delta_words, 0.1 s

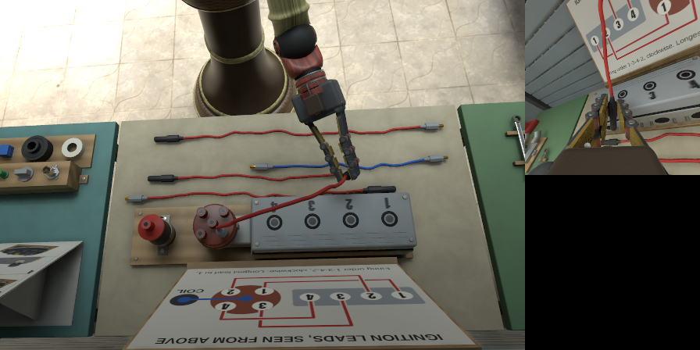R 122 709 261, 35 40 -85, -87 47 -14, 17. Camera 882, -6 94 34, 100 7 0

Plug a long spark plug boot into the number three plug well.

R left 16 up 19 near 19 tipnear 7 cw 2 tipleft 6 close 17
